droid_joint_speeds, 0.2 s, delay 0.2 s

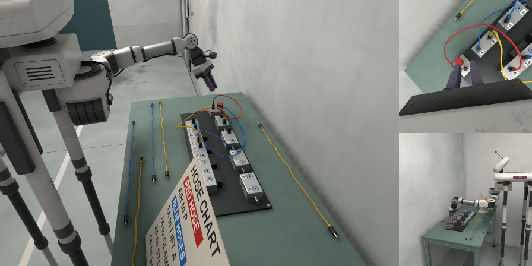R joints -92 89 83 89 73 74 42, 710 354 163, 41 -27 -87, -60 -80 -3, 22. Torso joints 683. Base. Camera 401 -722 648, 18 82 -55, 97 -23 -2

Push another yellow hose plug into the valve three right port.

[0.68, 0.32, 0.24, -0.26, 0.30, 0.29, 0.40, 0.80, 0.000, 0.000, 0.000, 0.00]
